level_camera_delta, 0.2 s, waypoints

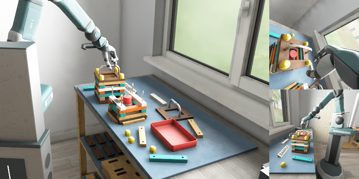R -105 476 1479, 26 96 -5, 45 -8 89, 23, tips 15 20 124, 15 73 125, 7 43 74. Base. Camera 714, 1 38 92, 100 -3 0

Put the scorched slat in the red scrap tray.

R516506458503517506501t500499500i500500500m500500500 B500500500
